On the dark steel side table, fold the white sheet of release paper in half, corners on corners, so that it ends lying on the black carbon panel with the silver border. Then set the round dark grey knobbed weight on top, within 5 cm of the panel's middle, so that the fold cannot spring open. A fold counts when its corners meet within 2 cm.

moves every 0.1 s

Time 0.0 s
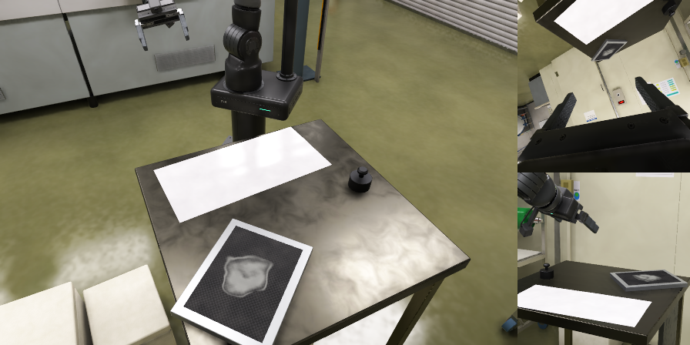C542 R440603501531550419595485527110e497532601

hold
R503502498499497504500
R507506495498494510500
R511510492496490516500
R514513490495486522500
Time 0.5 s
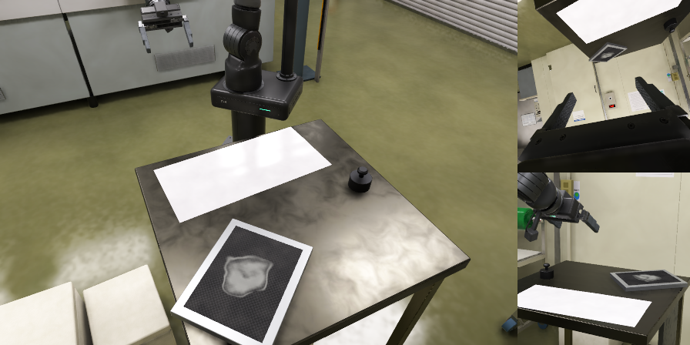C542 R443605499531552420593499536110e497532601

R516516489494483525500
R517516488494482525500
R517517488494482525500
R518517488494481525500
R518516487494481525500
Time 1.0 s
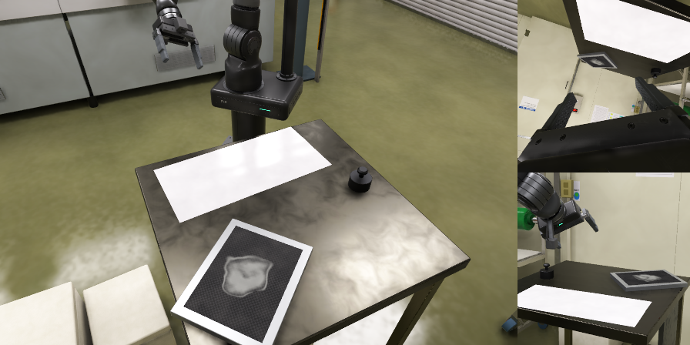C542 R452615492531558425566544561110e496531600

R517517488494481525500
R517518488494480524500
R517518488494480524500
R517518487493480524500
R518518487493479523497
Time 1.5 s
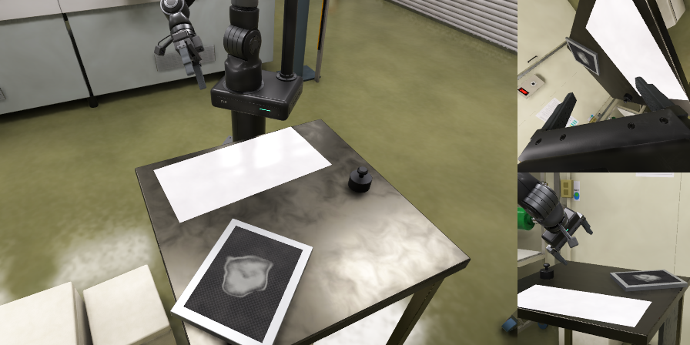C542 R463626484531563429507573568110e492531596

R518518488494479523500
R518519488494479523500
R517519488494479522500
R517520487494478522500
R518520487494478522500
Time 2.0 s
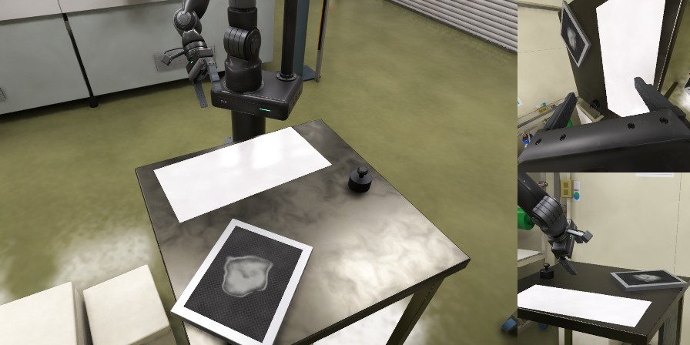C542 R473637478531569434450571550107e488531588

R518521487494478522500
R517522487494477521500
R517522487494477521500
R518523487494477521500
R518525486494476520500
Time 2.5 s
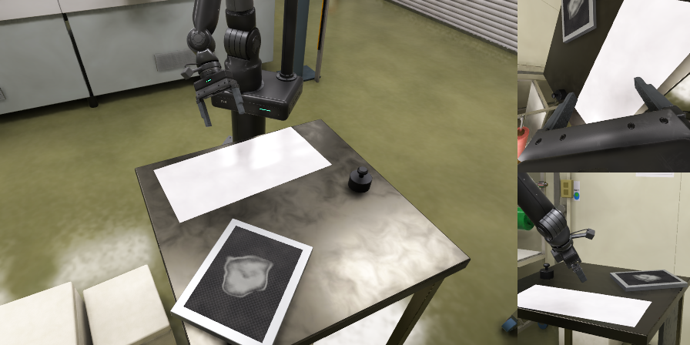C542 R483649470530574439412546511107e482533576

R518527486494476520500
R518528486494476520500
R518531486494476519500
R517534485494477518500
R516534487495480515500
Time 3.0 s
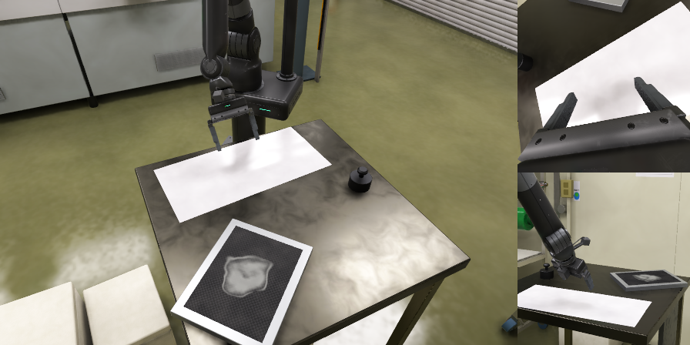C542 R492667463530578444407511466107e476538557

R513533489496484512500
R509530491497489508500
R506526493498493505500
R503517496
R501507499
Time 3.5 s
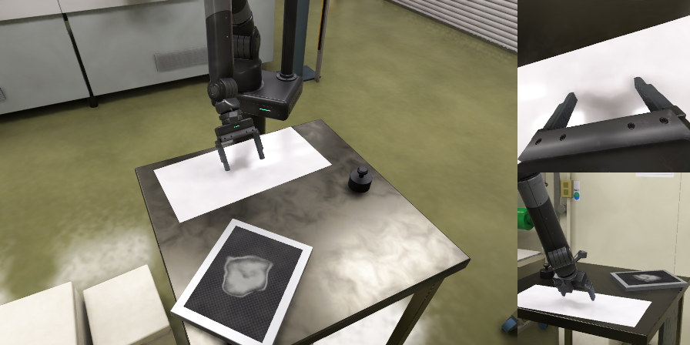C542 R496680459530579446412500452107e476546541

hold
hold
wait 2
R500500500
R500503500
R500506500
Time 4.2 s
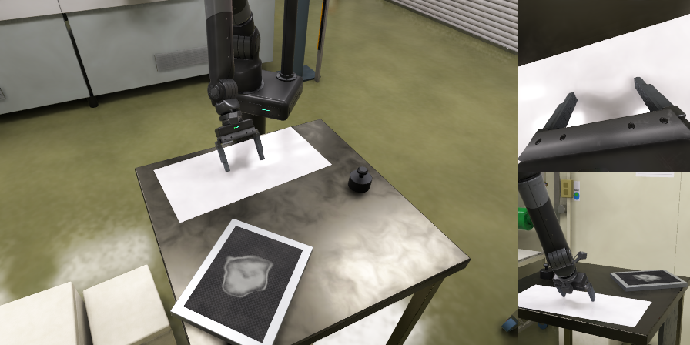C542 R496681459529579446412500452107e477546541

R500505500
R500503500
R500502500
R500502500
R500502500
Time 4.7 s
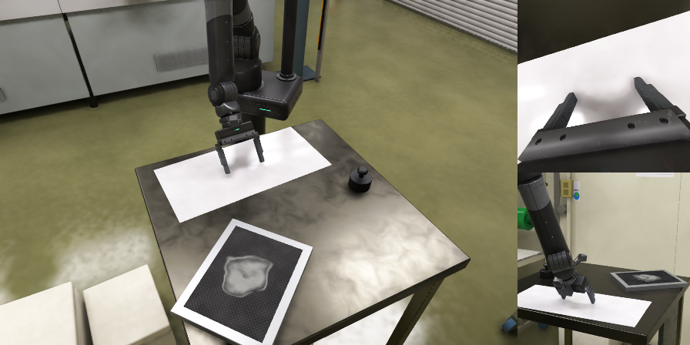C542 R496683459529579446412500452107e477547539

R500502500
R500502500
hold
R500503500500500501497
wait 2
R499503500500500501496
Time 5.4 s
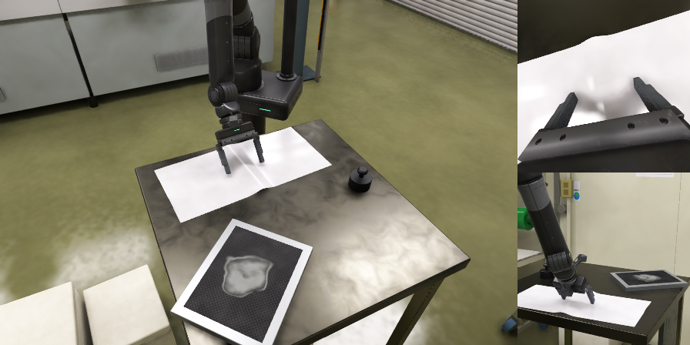C542 R497683459530578446412500452104e477547538

hold
hold
R499503500501500501490
R499503500501500501490
R500503500500500501490
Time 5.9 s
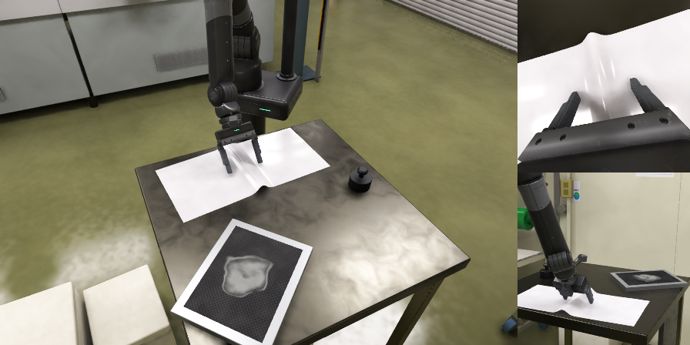C542 R496683459530579446412501452093e477547538

R500503500500500501490
R499503500500500501490
R499503500500500501490
R499503500501500501490
R499503500501500501490
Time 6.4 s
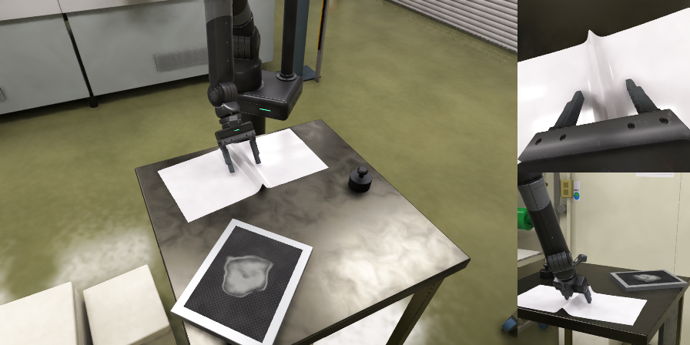C542 R496683459530578446412501452075e477548538

R500503500500500501490
R500503500500500501490
R499503500500500501490
R498503500500500501490
R499503500501500501490
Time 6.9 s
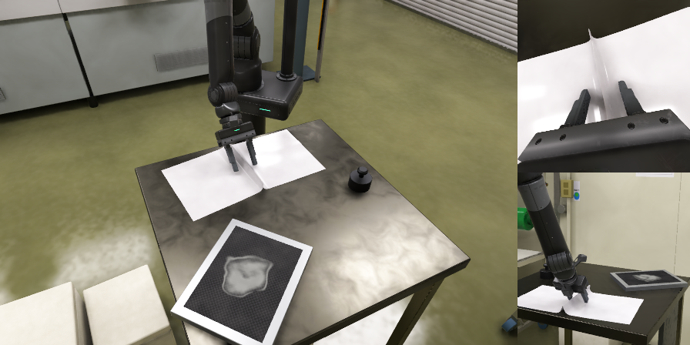C542 R497683459530578446412500452054e477548538

R499503500501500501490
R499503500500501501490
R499503500500501501490
R499503500501500501490
R499503500501500501490
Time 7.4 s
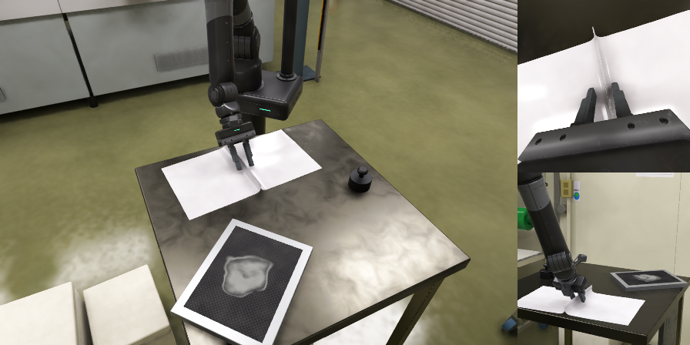C542 R497683459530579446412500452028e477547538

R499503500500500501490
R499503500500500501490
R500503501501500500490
R500503501501500500491
R500503501500500501495
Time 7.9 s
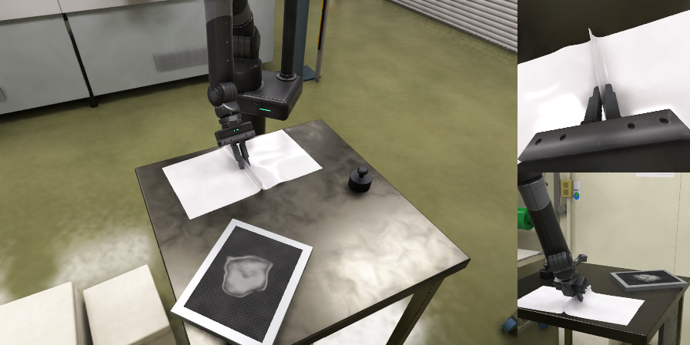C542 R496683459530578446412500452009e477547538

hold
R501503501501500500500
hold
R501503500
hold
hold
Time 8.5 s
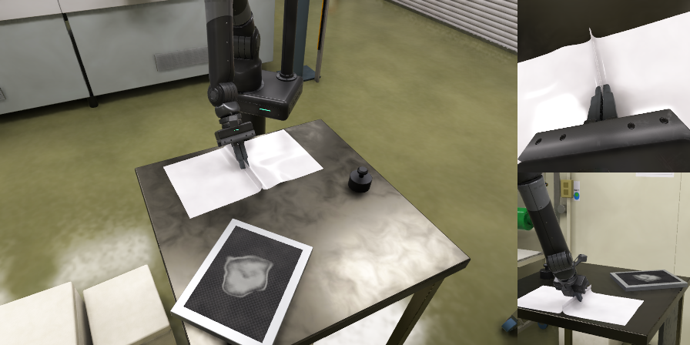C542 R496683459529578445412500452002e478547538

hold
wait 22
R500487500501500500497
R501472501
R500459501
R500454501501500500504
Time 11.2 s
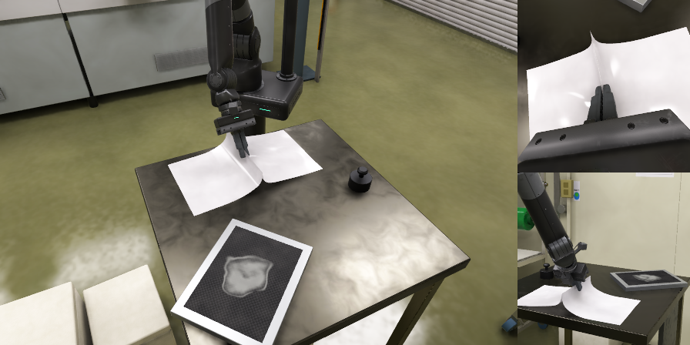C542 R496670459529579446412500452002e476542548

R500450500
R500448500
R501447501
R500447501
R500446500
